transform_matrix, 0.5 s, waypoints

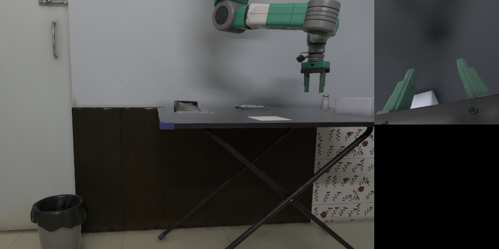R 386 -49 859, 1 0 -100, -28 96 0, 59. Base. Camera -554 -1120 874, 31 94 -13, 95 -31 1
matrix: -0.959 -0.285 0.007 0.386 -0.285 0.959 -0.001 -0.049 -0.006 -0.003 -1.000 0.859; gripper: 0.059
base: 0.000 0.000 0.000

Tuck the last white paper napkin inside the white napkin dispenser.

matrix: -0.959 -0.282 0.001 0.372 -0.282 0.959 -0.001 -0.045 -0.001 -0.001 -1.000 0.857
